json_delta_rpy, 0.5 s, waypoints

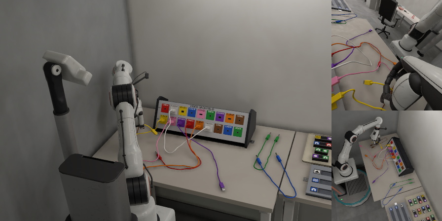R 562 214 108, 18 -5 -98, -84 -52 -13, 0, tips 26 59 154, 27 78 157, 9 64 89, -15 61 80, -31 60 72. Base. Camera -967 -630 1178, 79 36 -50, 38 -92 -7

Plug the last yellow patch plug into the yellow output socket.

{"arm": {"position": {"x": -27.0, "y": -17.2, "z": 65.6}, "rotation": {"roll": -3.7, "pitch": -0.1, "yaw": -5.5}, "thumb": {"thumb_x": -0.2, "thumb_y": 9.0, "thumb_z": -4.0}, "index": {"index_x": 1.2, "index_y": -9.3, "index_z": -4.9}, "middle": {"middle_x": 0.0, "middle_y": 0.0, "middle_z": -0.1}, "ring": {"ring_x": 0.0, "ring_y": -0.2, "ring_z": -0.2}, "little": {"little_x": 0.6, "little_y": 0.0, "little_z": -0.1}}, "base": {"forward": -0.1, "left": -0.1, "turn_left": 0.0}}
